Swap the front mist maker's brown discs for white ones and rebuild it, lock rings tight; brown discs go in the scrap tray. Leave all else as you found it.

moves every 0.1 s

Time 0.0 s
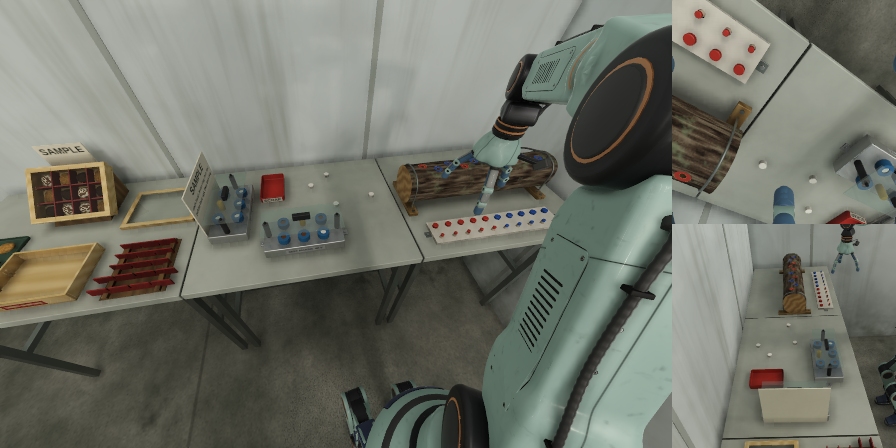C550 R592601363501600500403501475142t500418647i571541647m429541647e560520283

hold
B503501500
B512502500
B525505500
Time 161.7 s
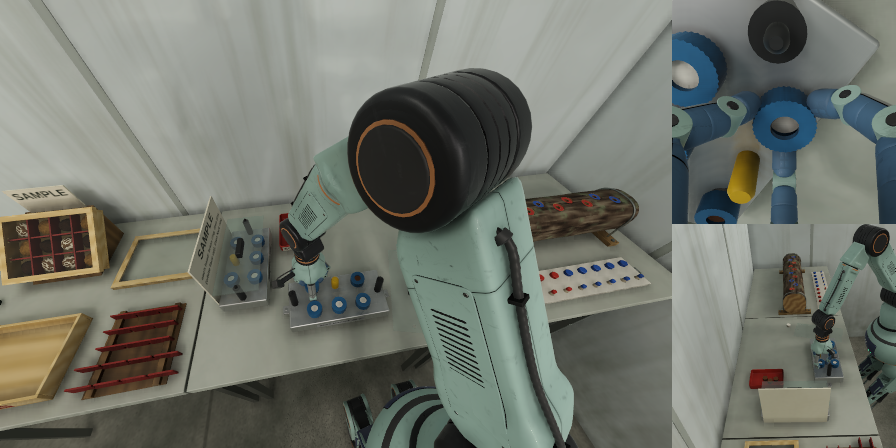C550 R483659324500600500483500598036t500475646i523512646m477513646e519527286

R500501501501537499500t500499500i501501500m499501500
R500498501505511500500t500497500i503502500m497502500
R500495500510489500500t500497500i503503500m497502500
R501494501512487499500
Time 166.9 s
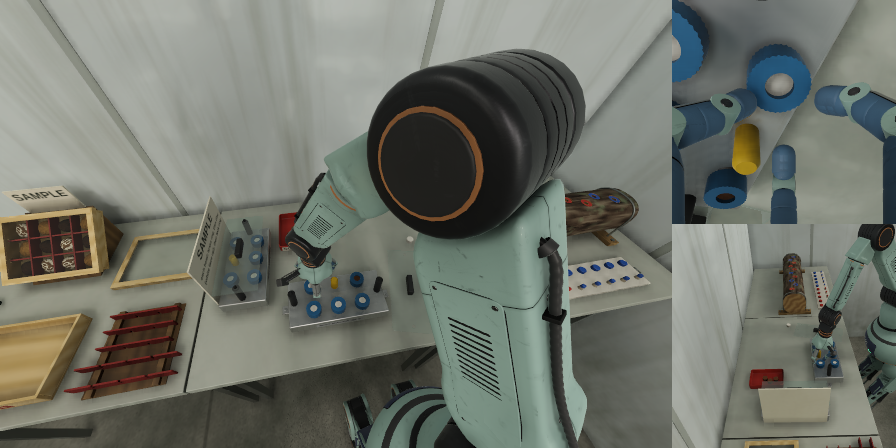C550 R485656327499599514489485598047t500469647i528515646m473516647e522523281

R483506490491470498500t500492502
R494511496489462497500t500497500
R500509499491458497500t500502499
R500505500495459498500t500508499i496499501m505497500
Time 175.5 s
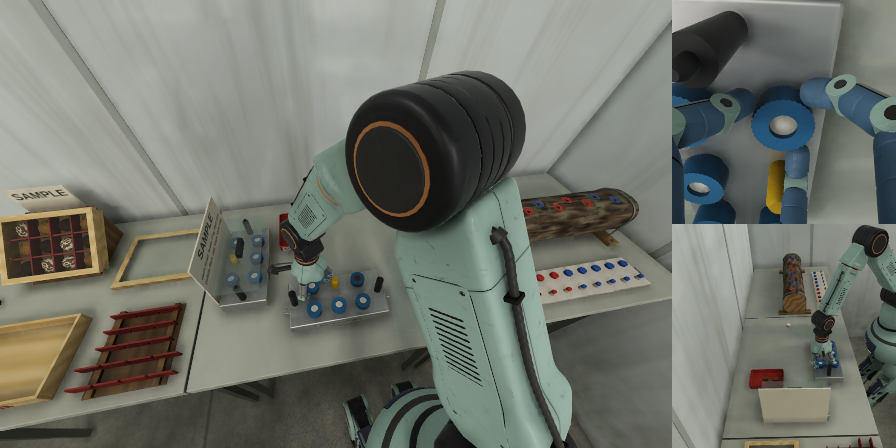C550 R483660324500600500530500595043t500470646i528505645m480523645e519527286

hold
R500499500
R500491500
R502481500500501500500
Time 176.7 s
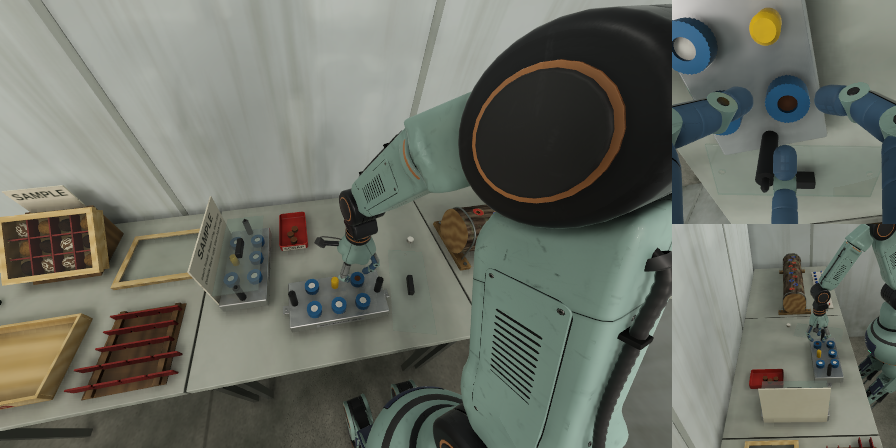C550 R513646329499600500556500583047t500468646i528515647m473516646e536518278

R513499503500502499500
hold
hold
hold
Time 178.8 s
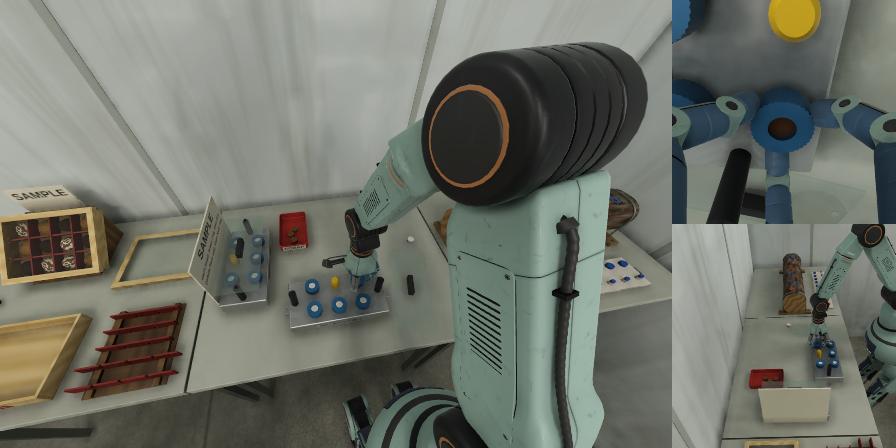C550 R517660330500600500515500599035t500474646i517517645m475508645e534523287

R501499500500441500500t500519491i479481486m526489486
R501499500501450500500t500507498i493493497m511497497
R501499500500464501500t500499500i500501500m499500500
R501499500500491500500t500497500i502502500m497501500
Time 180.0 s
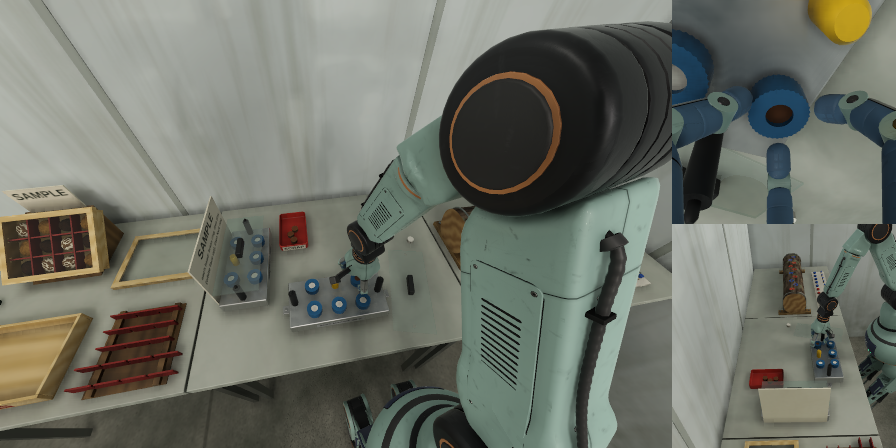C550 R517657331498599516487483598045t500467647i523519646m473511646e535520282

R515497515
R513498521t500506498
R504498525t500509497
R493498525t500510497
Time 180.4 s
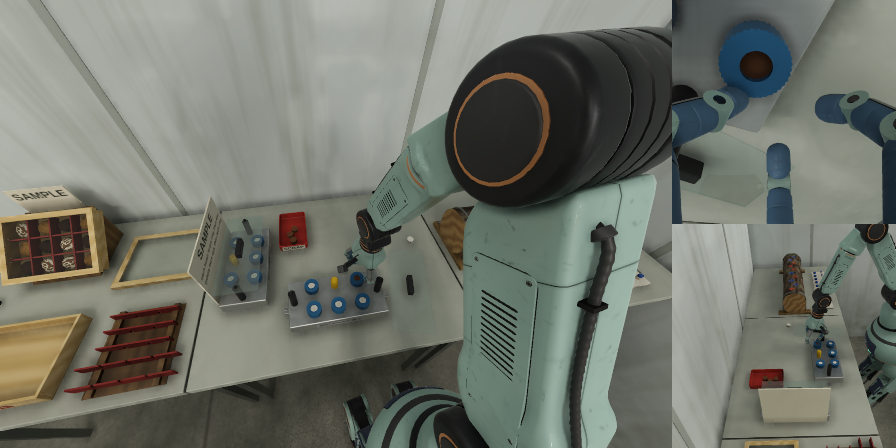C550 R521657340498599517487483598045t500467646i523519646m473511646e537521284

R483499520i501500500m499501500
R475499510t500506498
R475499499t500499501i502499500m499502500
R481500489t500496502i503498501m500503501
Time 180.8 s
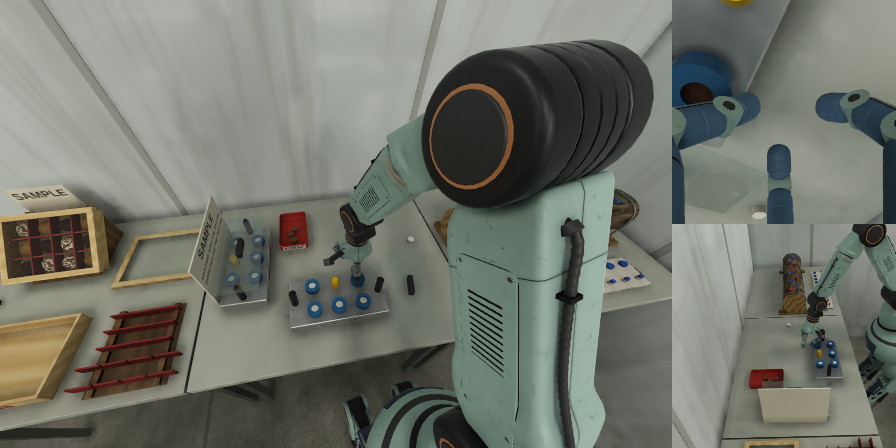C550 R512656343498598517487483598042t500473645i524518646m472512646e534523286

R488501481t500495502m500503501
R497500477t500495502m500503501
R507500477t500492502i501499500m500502500
R518501481t500491503
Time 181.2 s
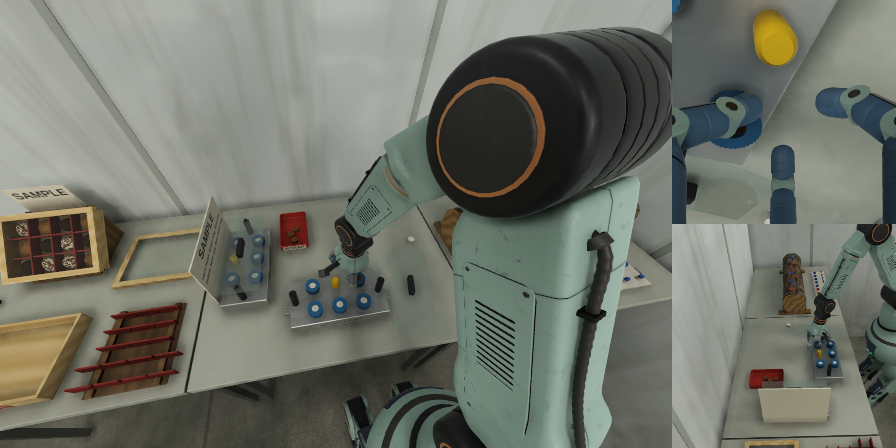C550 R511656334497598518488482598043t500475644i527517646m472515647e534520282

R526502488t500489503
R530502501t500491503
R525503512t500494502
R515503521
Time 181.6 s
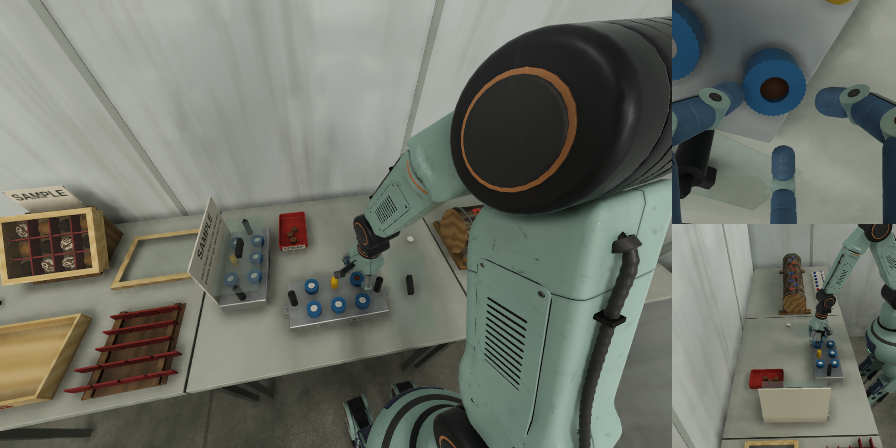C550 R520656335497599516487483598052t500461648i527516646m472516647e537519281

R505501524t500502500
R495500523t500506499
R484500520t500510499
R475500512t500512498
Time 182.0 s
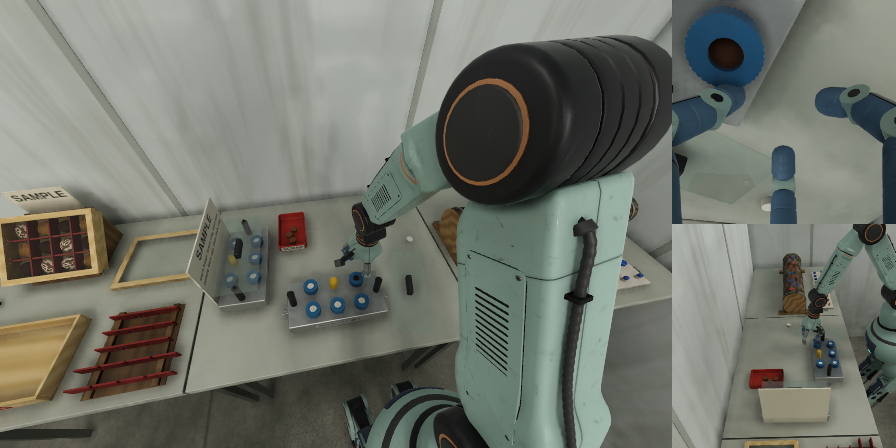C550 R518656343498599517485483597048t500467647i527516646m472516647e535522286

R468499501t500508498
R476499487t500502499
R487500480
R499500478t500497501
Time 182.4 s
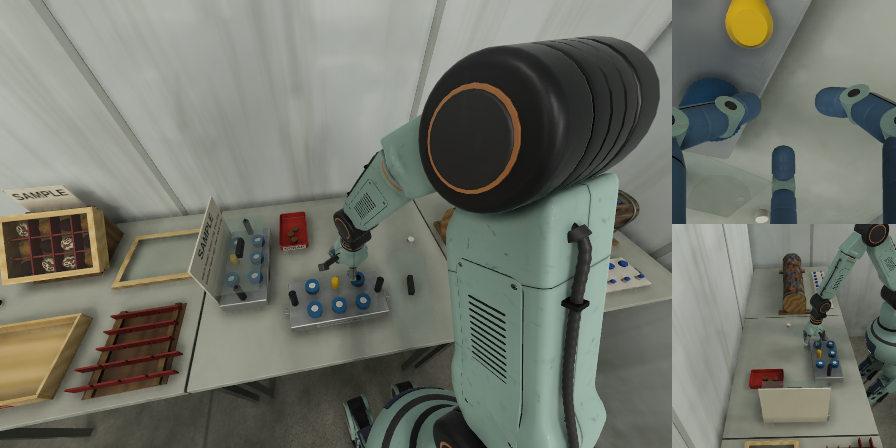C550 R510656340498598517487482598043t500474645i527516646m472516647e532522285

R507500477t500494502
R518500481t500491502
R525501487t500488503
R524503494t500489503
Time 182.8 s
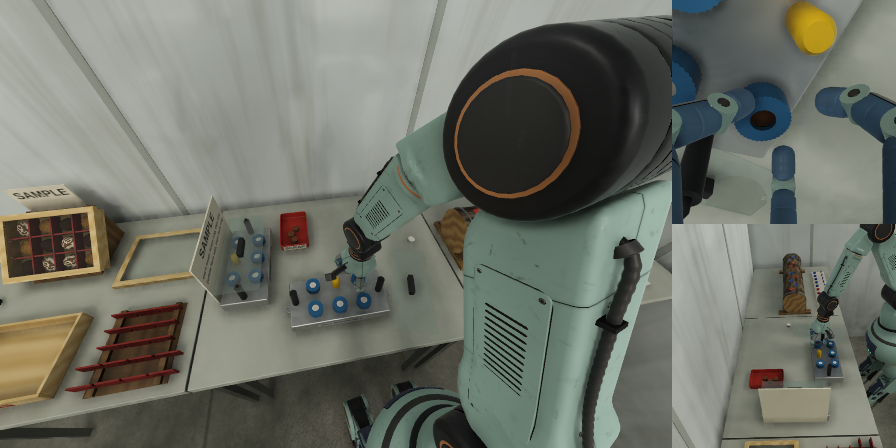C550 R515655332497598517488483598047t500469646i527516646m472516647e535519281

hold
hold
hold
Rt500501500
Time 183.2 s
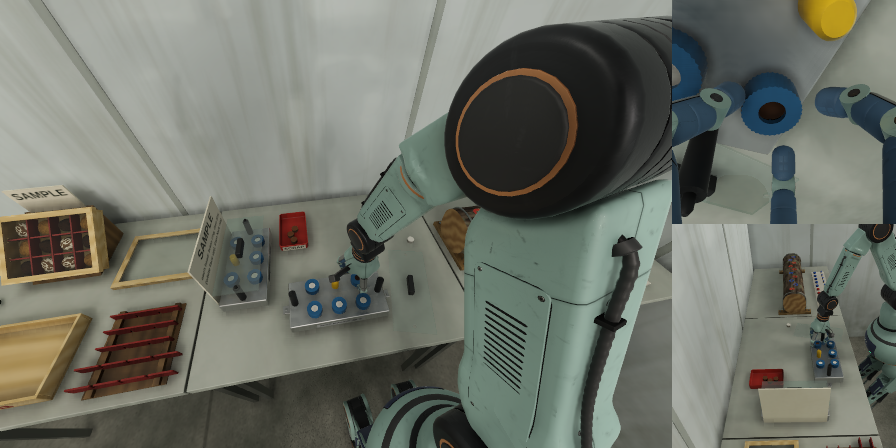C550 R517656332498599517487483598051t500463648i527516646m472516647e536519281

Rt500503500
R505499504
R512499509t500504499
R514500515t500506499
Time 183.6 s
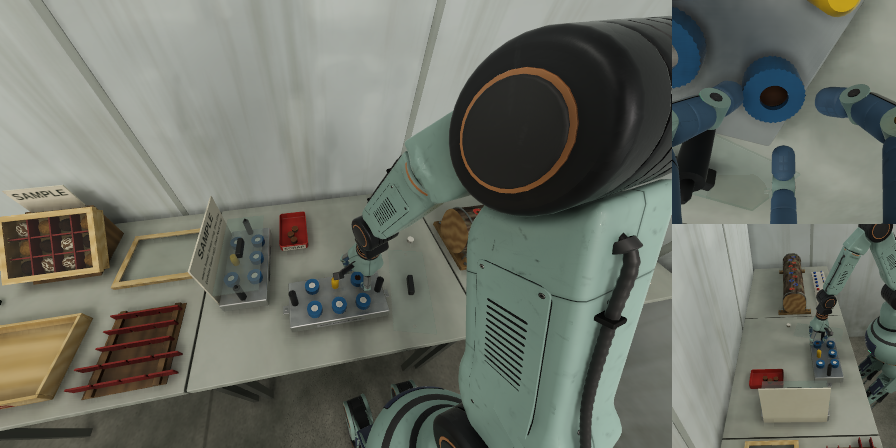C550 R520656334498599517487483598052t500462648i527516646m472516647e537519281

R510500522t500508498
R500499525t500509498
R488499524t500510498
R479499516t500508498
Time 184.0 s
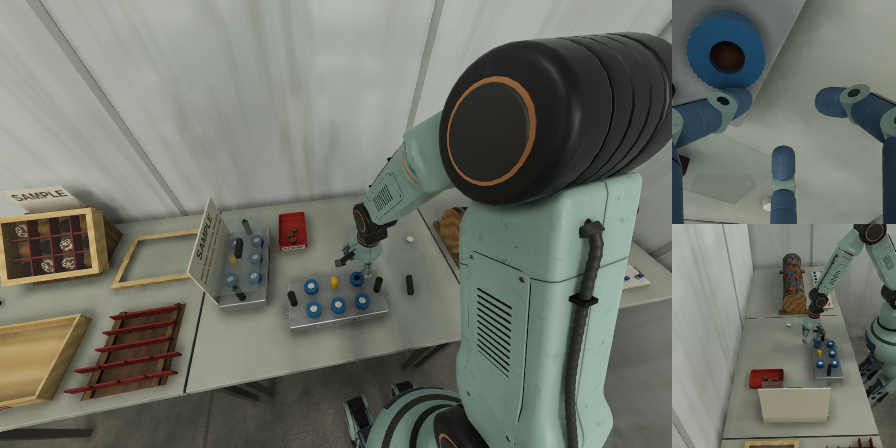C550 R519656343498599517486483598046t500470646i527516646m472516647e536522285

R472499504
R477500493t500499500
R484500484t500497501
R492500479t500496501i501500500
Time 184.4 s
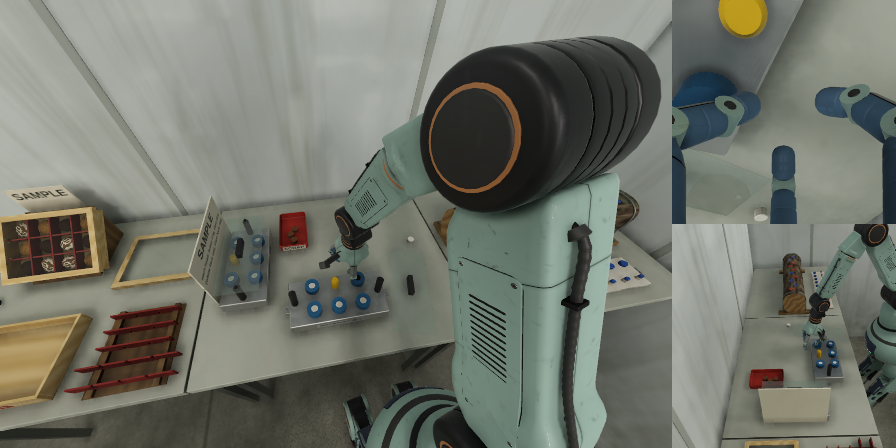C550 R510656339498598517487482598043t500474645i527516646m472516647e533522285

R502501477t500493502
R513500479t500491502
R523501484t500489503
R530502493t500488503
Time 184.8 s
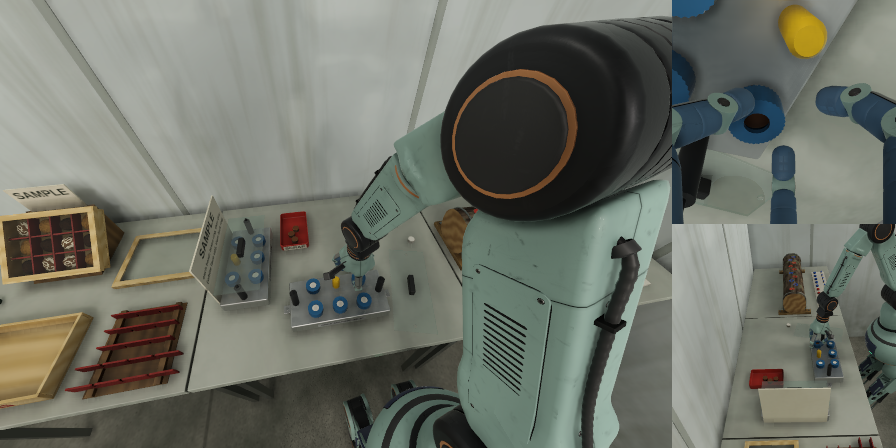C550 R515655332497599517488483598048t500468646i528516646m472516647e535519281

R528503507t500493502
R519503517
R510502523
R500500524t500504500
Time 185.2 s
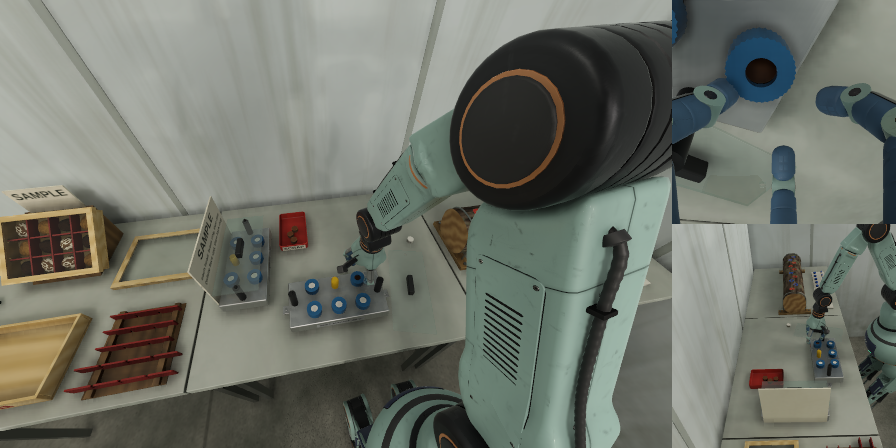C550 R522656338498599516487484598055t500458648i528516646m472516647e537520283

R489499523t500507499
R479499517t500511499
R470500508t500514498
R465500497t500516497
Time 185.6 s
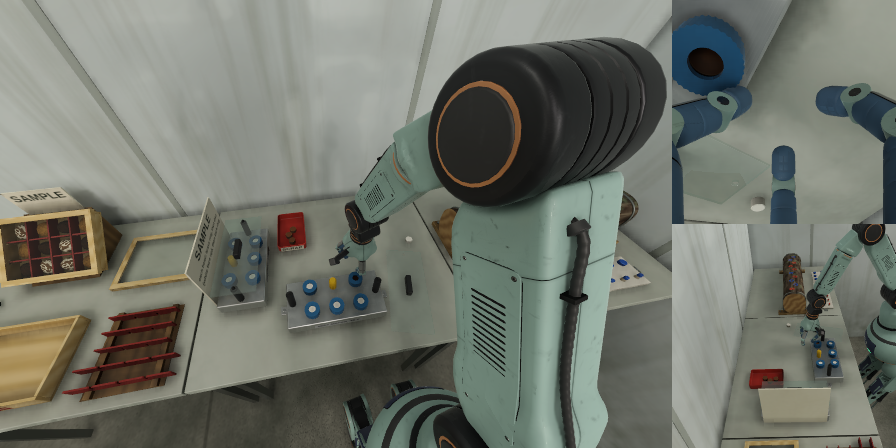C550 R514656343498599517483483597046t500471646i528516646m472516647e534523286

R471500482t500506498
R490500477
R505499477t500497501
R513500479498502500500t500494501
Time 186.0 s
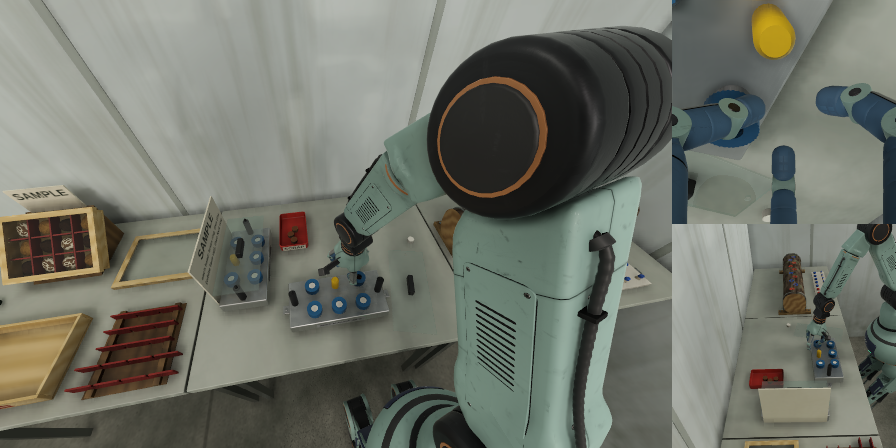C550 R511655335498598517487483598043t500476644i528516646m472516647e533520282

R520500482495503499500t500490503
R520502490493505500500
R510508495490507500500
R501510498489507499500
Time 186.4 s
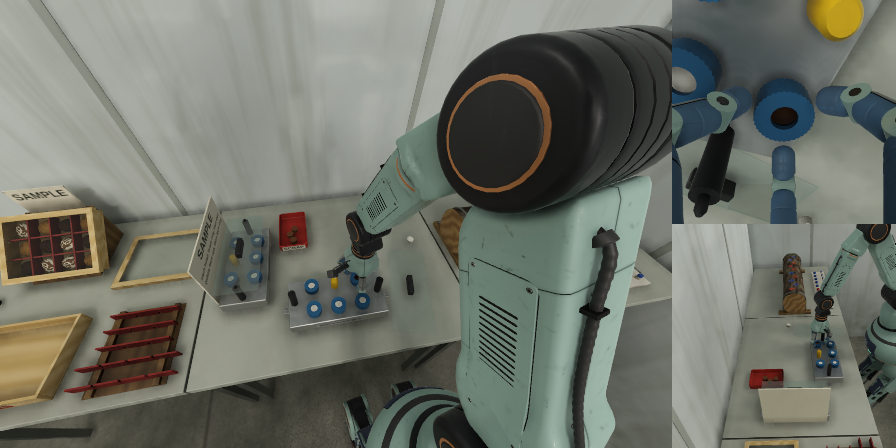C550 R517657330499600507494493600048t500468647i528516646m472516647e535521283

R498507500493506499500
R500503500496503500500t500505500i496498500m504498500
R501501500499499500500
R500500501500485500500t500506500i496498500m504498500
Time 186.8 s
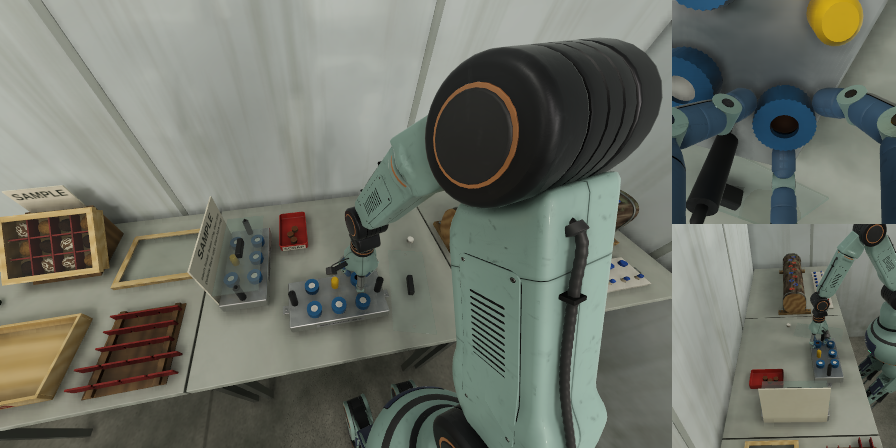C550 R517659330500600500498500600043t500471647i526515646m474515647e534523286

R499500500500463500500t500501500i499499500m501500500
R500498500500448501500t500506498i493496498m507496498
R500496500500444501500t500513495i485491493m516491493
R500492500500456500500t500520491i477486488m525486487
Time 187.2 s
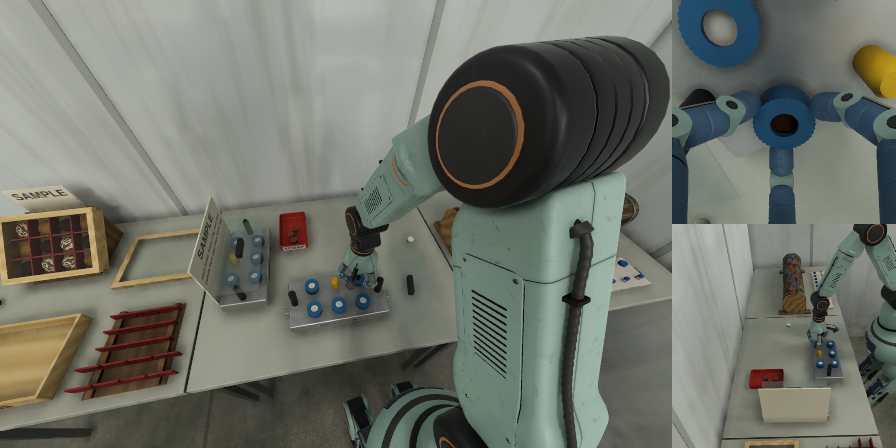C550 R517658330500600500430500571036t500474646i522515646m475510646e534522286

R500486501500479500500t500518492i479485488m524489488
R500480501t500516493i482485490m525493489
R500478499t500510496i486490492m517495492
R500483499t500486507i514509508m485509508
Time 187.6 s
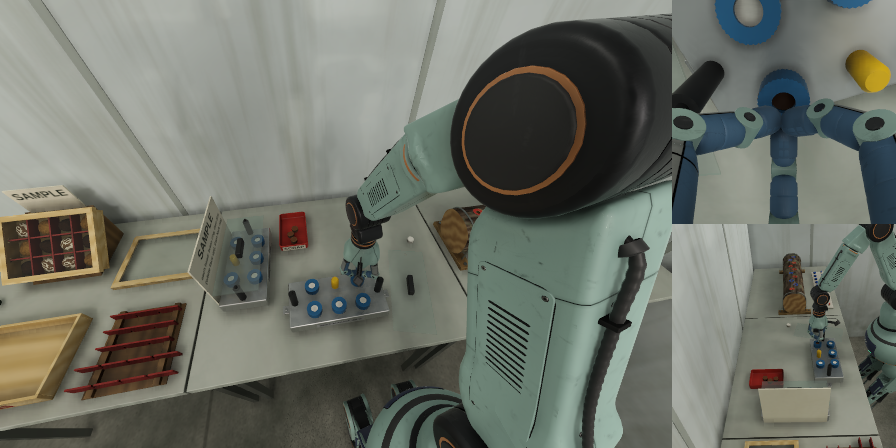C550 R517650330500600500422500563001t500489640i507503638m494503638e536519281

R500493500t500485507i515510509
hold
hold
R500500500t500499500
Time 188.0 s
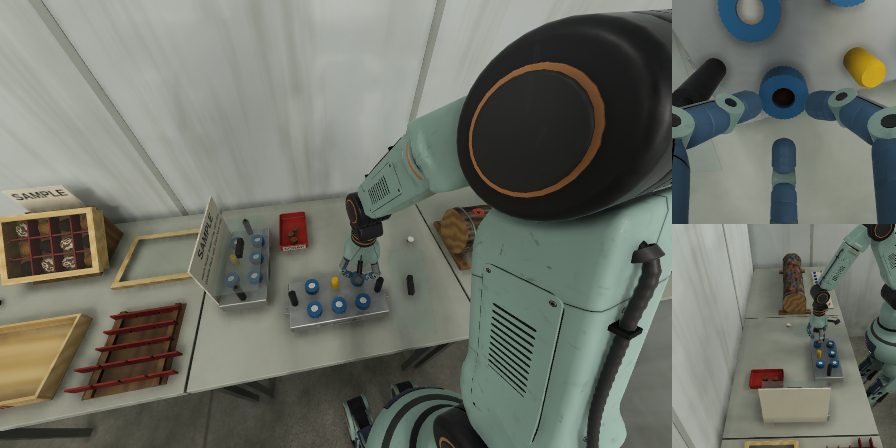C550 R517649330500600500423500563034t500475647i522512647m479512647e537518279

R500500500500507500500t500493500i506504500m493504500
R500500500500518500500
R500500500500531499500i505503500m495503500
R500500500500541499500
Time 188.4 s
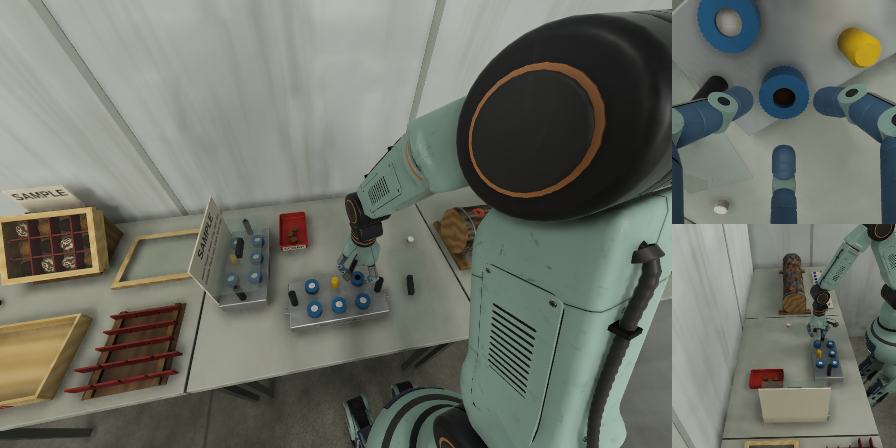C550 R517649330500600500449500586047t500468647i527516647m473516647e537518279

R500500500500547500500
R500500500500548500500
R500500500500549500500
R500500500500548500500
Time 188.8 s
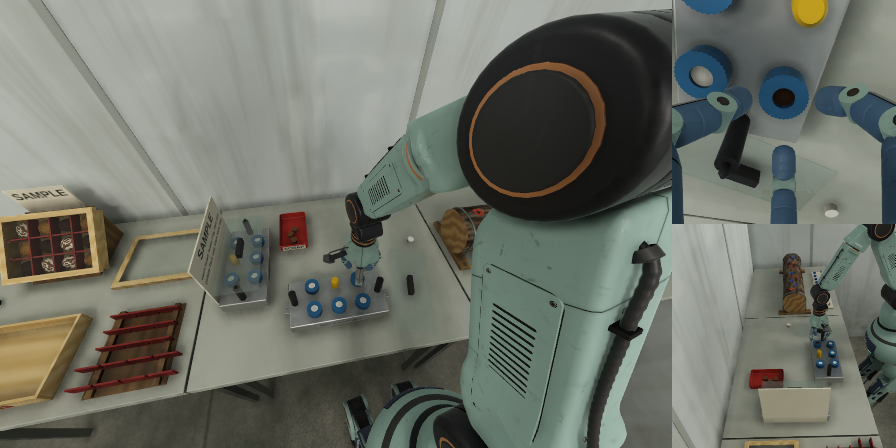C550 R517649330500600500519500598047t500468647i527516647m473516647e537518279

R501500500500542500500
R501500500500532499500
R500506500500520499500
R499517500500509500500
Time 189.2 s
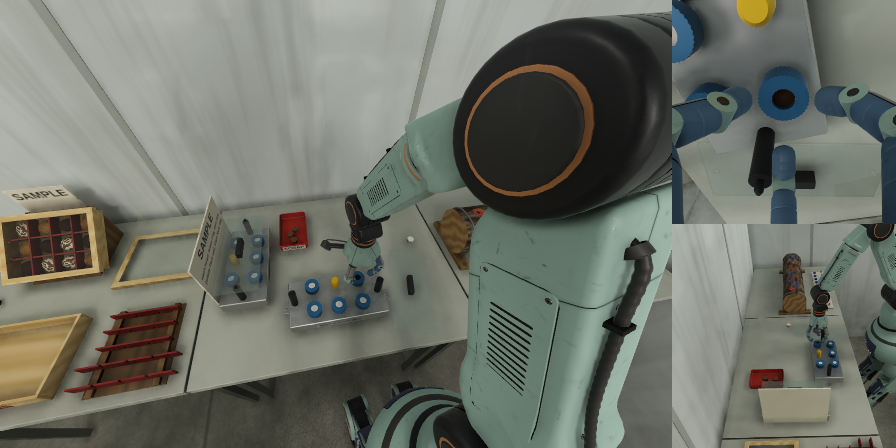C550 R517651330500600500557500582047t500468647i527516647m473516647e537519280

R500523500
R500521500
R500514500
R500506500
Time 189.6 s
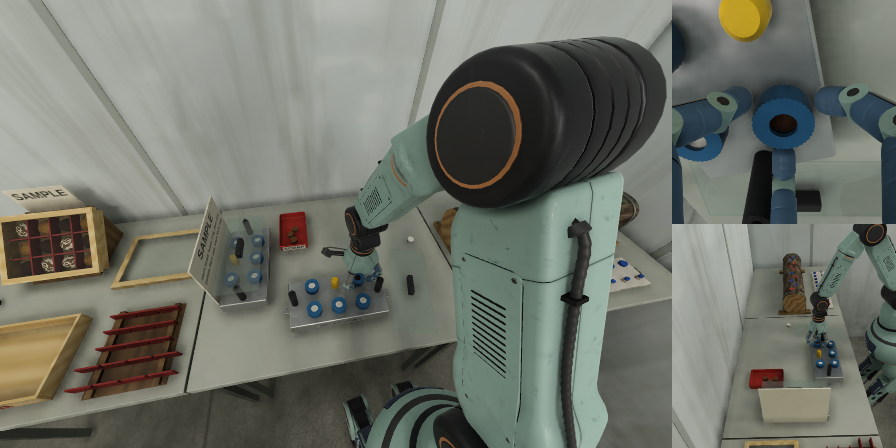C550 R517659330500600500558500582047t500468647i527516647m473516647e534522286

R500502500t500505500i495497500m504498500
hold
Rt500505500m504498500
Rt500505499i494496498m506496498
Rt500510496i487493494m512493495
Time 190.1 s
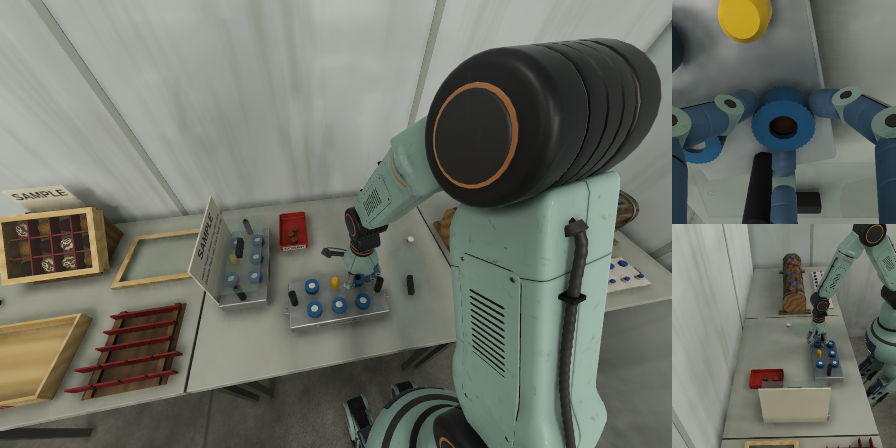C550 R517659330500600500558500582038t500473647i523514647m477513646e534523286

Rt500511495i486492493m513492494
R500500500500487500500t500509497i488493495m511494496
R500499500500465500500t500508497i490493496m509495496
R501499500500449500500t500509497i489491495m513495495
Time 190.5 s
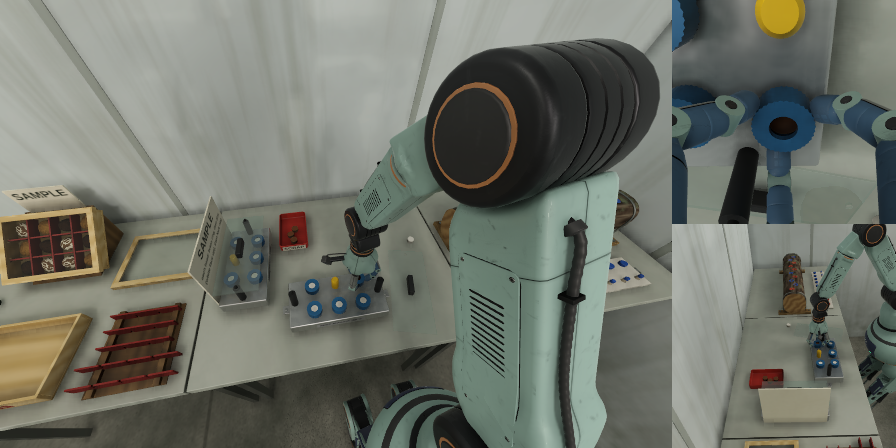C550 R517659330500600500527500596037t500473646i520517646m475509646e534523286

R501499500500444501500t500511496i489487494m517498494
R500500500500443501500t500512495i490483493m518499494
R499500500500442500500t500513495i493478493m518502494
R498499500500447500500t500506498i497488497m507500498
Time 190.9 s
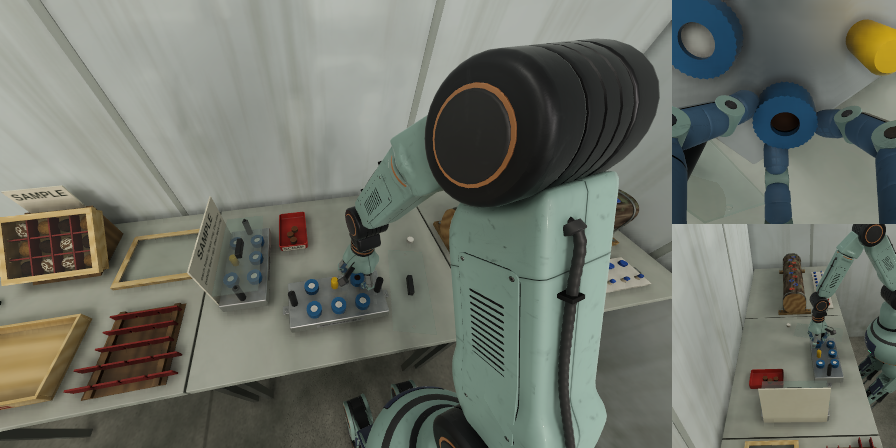C550 R517659330500600500446500584035t500473646i513523645m478505644e534523286

R498499498500456500500t500501500i504498501m498501501
R499499498500483500500t500498500i506500501m497504501
R500500498500523500500t500496500i508501501m496505501
R500500500500549500500i506500501
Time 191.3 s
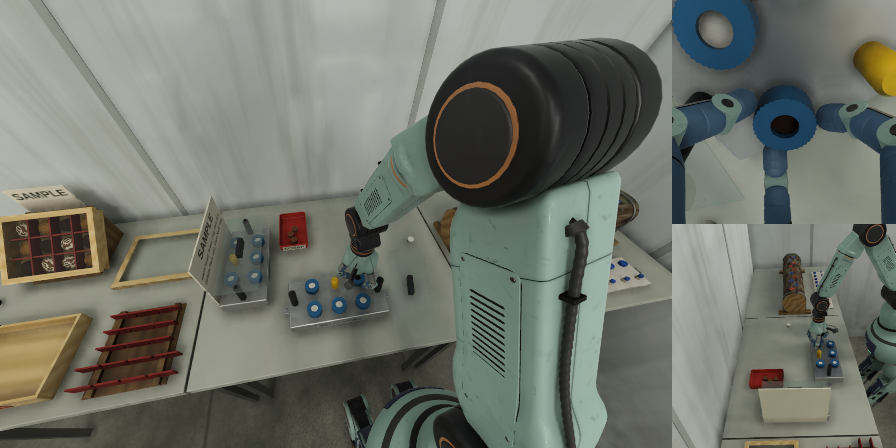C550 R517659330500600500438500579041t500471646i518523645m474507646e534523286

R500500500500557500500t500498500i504499500
R500500500500558500500i504498501m499503500
R500500500500559500500i505496501m500504501
R500500500500553499500t500505500i501490501m505504501
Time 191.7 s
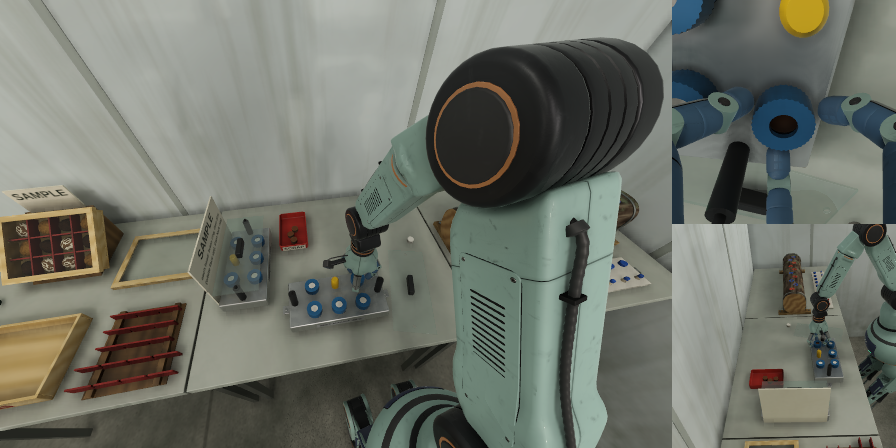C550 R517659330500600500521500598045t500469646i523521646m472511646e534523286

R500500500500543499500
R500500500500516500500t500502500i501495500m502502500
R500500500500477501500t500505498i494495497m507497497
R500500500500452501500t500512495i485491493m515491493
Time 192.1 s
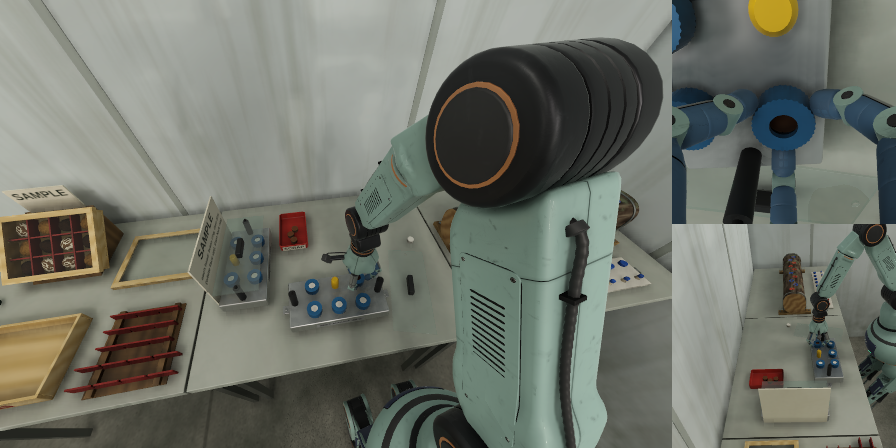C550 R517659330500600500531500595038t500472646i523514646m477513646e534523286

R500500500500444500500t500517493i478488489m522488489
R500500500500442500500t500518492i479485488m523490489
R500500500500443500500i483480489m524495490
R499499500500449500500t500515494i489475490m525502491
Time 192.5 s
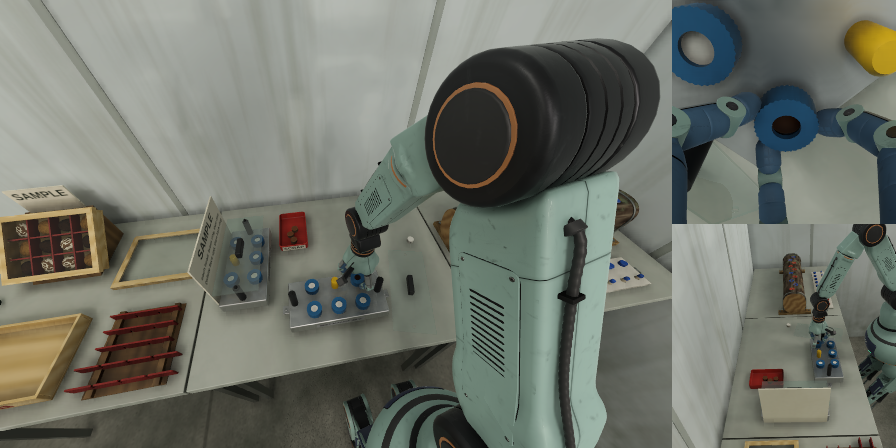C550 R517659330500600500450500586035t500475645i513524644m476499644e534523286

R499499501500457501500t500513495i494471492m523510493
R498499500500470500500t500511496i500470494m519515496
R498499498500485500500t499509497i503473496m514516498
Rt500508497i499478495m508511499
